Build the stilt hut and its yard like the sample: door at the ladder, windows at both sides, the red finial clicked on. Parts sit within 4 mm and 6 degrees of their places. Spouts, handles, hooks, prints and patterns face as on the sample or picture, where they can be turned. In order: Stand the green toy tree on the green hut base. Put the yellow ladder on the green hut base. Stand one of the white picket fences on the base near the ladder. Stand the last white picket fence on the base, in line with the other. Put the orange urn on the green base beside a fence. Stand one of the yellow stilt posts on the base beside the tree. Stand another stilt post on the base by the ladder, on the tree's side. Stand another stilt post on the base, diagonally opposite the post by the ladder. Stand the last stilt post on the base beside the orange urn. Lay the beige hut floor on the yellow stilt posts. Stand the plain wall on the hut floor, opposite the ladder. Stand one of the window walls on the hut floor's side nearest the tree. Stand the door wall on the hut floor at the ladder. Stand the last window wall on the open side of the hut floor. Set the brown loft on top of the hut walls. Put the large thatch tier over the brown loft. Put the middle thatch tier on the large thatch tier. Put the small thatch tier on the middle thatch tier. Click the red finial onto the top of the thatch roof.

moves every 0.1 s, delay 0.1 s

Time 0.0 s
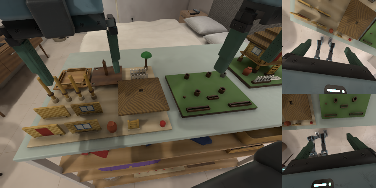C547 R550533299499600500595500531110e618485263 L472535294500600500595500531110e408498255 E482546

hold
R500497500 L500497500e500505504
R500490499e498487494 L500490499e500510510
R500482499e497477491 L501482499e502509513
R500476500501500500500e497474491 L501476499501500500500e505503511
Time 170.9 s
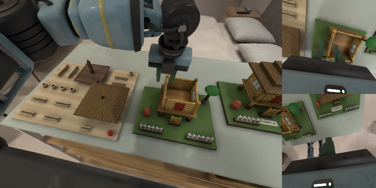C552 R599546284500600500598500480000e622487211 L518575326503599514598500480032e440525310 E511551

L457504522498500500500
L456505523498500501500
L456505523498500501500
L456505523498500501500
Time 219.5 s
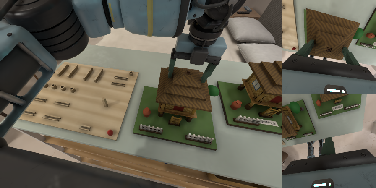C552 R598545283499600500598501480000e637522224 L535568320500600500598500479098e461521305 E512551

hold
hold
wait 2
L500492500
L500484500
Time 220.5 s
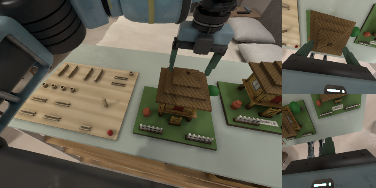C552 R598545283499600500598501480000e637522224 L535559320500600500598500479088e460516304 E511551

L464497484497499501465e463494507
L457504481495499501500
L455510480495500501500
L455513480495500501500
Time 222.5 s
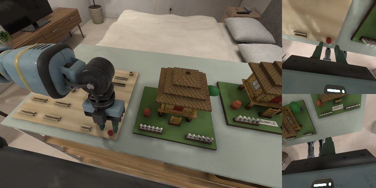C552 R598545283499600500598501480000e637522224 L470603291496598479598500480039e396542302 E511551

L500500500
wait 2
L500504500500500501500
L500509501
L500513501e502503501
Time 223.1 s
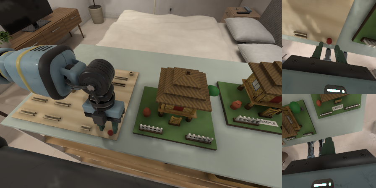C552 R598545283499600500598501480000e637522224 L470604291495598479598501480039e397542302 E512551

L500514501
L500512501
L500509500
L500505499
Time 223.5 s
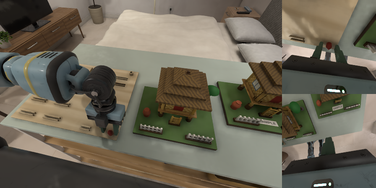C552 R598545283499600500598501480000e637522224 L470609291495598479598501480039e397544302 E511551

L500502500
hold
L500500500500500500462
hold
hold
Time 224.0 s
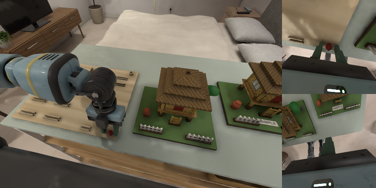C552 R598545283499600500598501480000e637522224 L470610291495598479598501480029e397545302 E512551

hold
hold
hold
L501492500
L502484501
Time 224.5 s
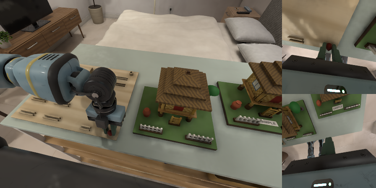C552 R598545283499600500598501480000e637522224 L470610291495598479598501480019e397544302 E511551

L505478502
L509475504
L518471508
L526467511e525482511
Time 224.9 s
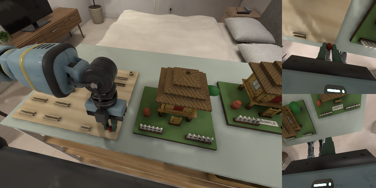C552 R598545283499600500598501480000e637522224 L473601292495598479598501480019e399541303 E512551

L532466513e530478511
L534465515
L535464516
L535466515499499500500
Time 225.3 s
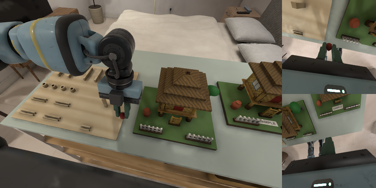C552 R598545283499600501598501480000e637522224 L486586298495598479598501480019e412532308 E511551

L535465515
L535465515
L536465515
L537467516
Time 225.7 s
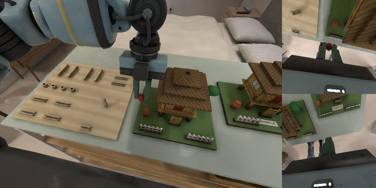C552 R598545283499600500598501480000e637522224 L501570305495597478598500481019e428525310 E511551

L538472517
L541477518e546484491
L543487519
L542495518
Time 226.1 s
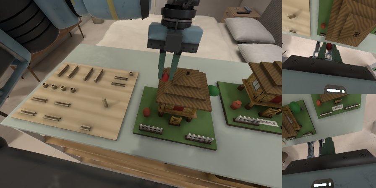C552 R598545283499600500598501480000e637522224 L518557312495597477598500481019e448518307 E512551

L534501516
L524504512
L515504508
L508502504
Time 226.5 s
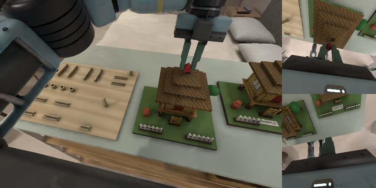C552 R598545283499600500598501480000e637522224 L533556319495597477598500481019e466517302 E511551

L503501502
hold
hold
hold
hold
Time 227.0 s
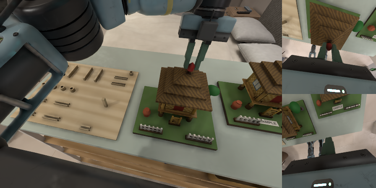C552 R598545283499600500598501480000e637522224 L536557320496597478598500481019e469518301 E512551

L500501500
L500503502500501500500
L500504503
L500505502
L500505501501500500500
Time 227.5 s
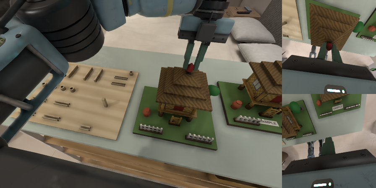C552 R598545283499600500598501480000e637522224 L536558320495597478598500480019e470518301 E512551

L500505500
L500505500
L500505500
L500504500
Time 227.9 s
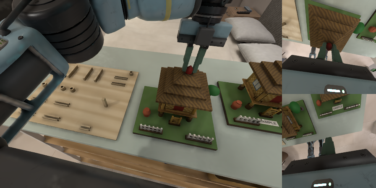C552 R598545283499600500598501480000e637522224 L536560321495598479598500480019e469519301 E512551

L500505500
L500507500
L500509500
L500500500
hold
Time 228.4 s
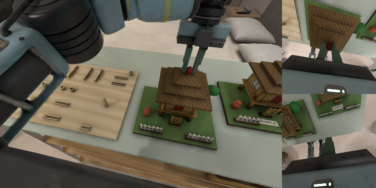C552 R598545283499600500598501480000e637522224 L536560321495598479598500480019e469520301 E512551

hold
L500500500
hold
hold
L500500500500500500517
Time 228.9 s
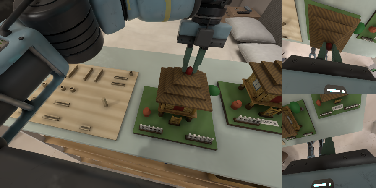C552 R598544283499600500598501480000e637522224 L536561320495598479598500480019e469520301 E512551

hold
hold
hold
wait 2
L500491500
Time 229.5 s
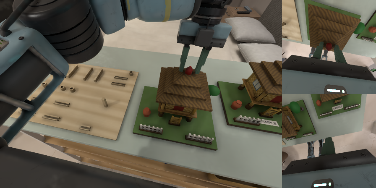C552 R598545283499600500598501480000e637522224 L536561320495598479598500480036e469520301 E512551

L499482500500500500540
L493477498500500500540
L484478495500500500536e482482502
L469484493e461481508
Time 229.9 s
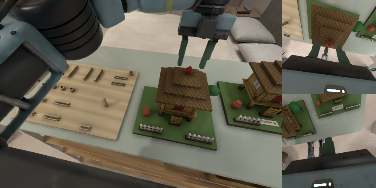C552 R598545283499600500598501480000e637522224 L534554320495598479598500480059e468516301 E512551

L457492490e449489513
L450497487499500500500e441495512
L449498486
L448497486
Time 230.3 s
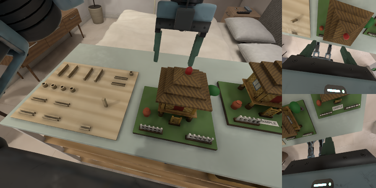C552 R598545283499600500598501480000e637522224 L515549315496598479598500480081e442511306 E512551

L448497487
L449497487
L453498488e453500493
L462498490
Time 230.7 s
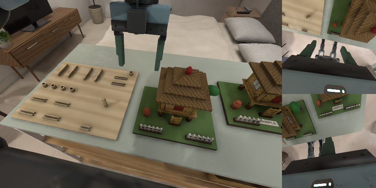C552 R598545283499600500598501480000e637522224 L495548310496598479598500480081e424511306 E511551

L472498493
L483499496
L491500498
L496500499
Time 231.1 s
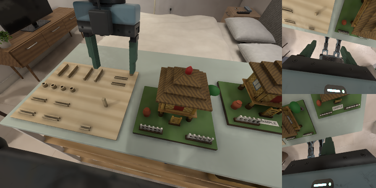C552 R598544283499600500598501480000e637522224 L482547306496598479598500480081e411511303 E511551

hold
hold
hold
hold
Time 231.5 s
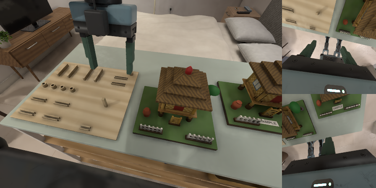C552 R598544283499600500598501480000e637522224 L481547306495598479598500480081e410512302 E511551

hold
hold
hold
hold
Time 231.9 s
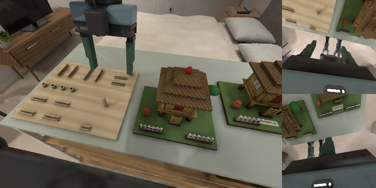C552 R598544283499600500598501480000e637522224 L481547306495598479598500480081e411512302 E512551

hold
hold
hold
hold
